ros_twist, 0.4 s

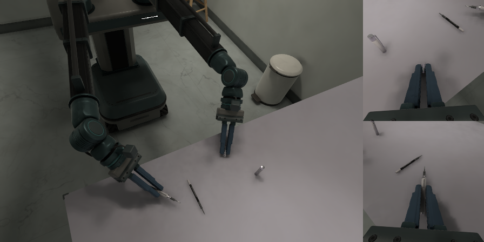R 1005 -161 32, 63 49 -60, 61 -79 0, 9. L 972 96 15, 64 -37 -68, -50 -87 0, 8. Camera 1186 -230 643, -49 32 -81, 44 89 8

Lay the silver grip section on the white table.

right_twist: {linear: {x: 0.001, y: 0.001, z: -0.005}, angular: {x: -0.01, y: 0.02, z: 0.00}}
right_gripper: {position: 0.000}
left_twist: {linear: {x: 0.001, y: 0.000, z: 0.001}, angular: {x: -0.01, y: 0.00, z: 0.00}}
left_gripper: {position: 0.000}
